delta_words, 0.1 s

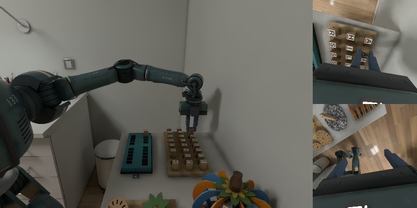R -208 142 -50, 0 100 0, -22 0 -97, 110. L 157 383 689, 0 100 -1, 100 0 3, 20. Base. Camera 432, 0 36 93, 100 -1 0

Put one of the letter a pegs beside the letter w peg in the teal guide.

R right 0 L left 13 up 33 near 1 close 10
